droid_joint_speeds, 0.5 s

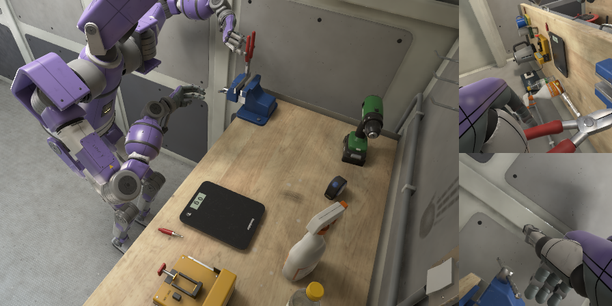R joints 76 13 -92 130 -11 -39 -35, 298 241 964, 75 66 -4, -66 75 -5, 0, tips 64 96 79, 21 49 122, 4 54 125, -12 54 121. L joints 118 119 -74 122 150 -45 -132, 409 382 1136, 94 -1 -34, 1 100 1, 29, tips 16 -17 124, 15 -77 125, 7 -45 63, -10 -43 55. Torso joints 380. Camera 808 -608 1693, -28 63 -72, 89 46 6

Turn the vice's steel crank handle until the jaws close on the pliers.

[-0.01, -0.47, 0.01, -0.49, 0.01, 0.03, 0.00, 1.00, 0.000, 0.000, 0.000, 0.000, 0.005, 0.003, 0.000, 0.000, 0.000, 0.000, 0.000, 0.000, 0.22, 0.03, -0.39, 0.06, -0.10, 0.06, -0.12, 0.85, 0.000, 0.000, 0.000, 0.000, 0.000, 0.000, 0.000, 0.000, 0.000, 0.000, 0.000, 0.000, 0.006]
